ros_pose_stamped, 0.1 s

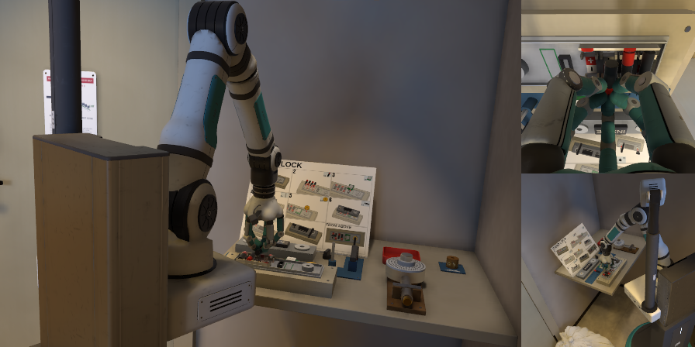R 472 185 86, 11 6 -99, 39 92 10, 7, tips 0 -16 143, 17 -1 144, 7 7 140, -6 8 141, -8 -4 139. Base. Camera -437 -701 528, 70 69 -19, 71 -70 5
pose: {position: {x: 0.4724, y: 0.1850, z: 0.0861}, orientation: {x: 0.201, y: 0.978, z: 0.042, w: 0.045}}
gripper: {position: 0.0074}
thumb: {thumb_x: 0.0000, thumb_y: -0.0158, thumb_z: 0.1435}
index: {index_x: 0.0171, index_y: -0.0011, index_z: 0.1444}
middle: {middle_x: 0.0067, middle_y: 0.0069, middle_z: 0.1404}
ring: {ring_x: -0.0058, ring_y: 0.0078, ring_z: 0.1410}
little: {little_x: -0.0075, little_y: -0.0044, little_z: 0.1395}
base: {forward: 0.0000, left: 0.0000, turn_left: 0.000}

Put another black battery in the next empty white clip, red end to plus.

pose: {position: {x: 0.4725, y: 0.1849, z: 0.0861}, orientation: {x: 0.201, y: 0.978, z: 0.040, w: 0.044}}
gripper: {position: 0.0000}
thumb: {thumb_x: 0.0000, thumb_y: -0.0129, thumb_z: 0.1426}
index: {index_x: 0.0083, index_y: -0.0031, index_z: 0.1406}
middle: {middle_x: 0.0060, middle_y: 0.0077, middle_z: 0.1414}
ring: {ring_x: -0.0064, ring_y: 0.0076, ring_z: 0.1408}
little: {little_x: -0.0104, little_y: -0.0034, little_z: 0.1413}
base: {forward: 0.0001, left: -0.0001, turn_left: 0.000}
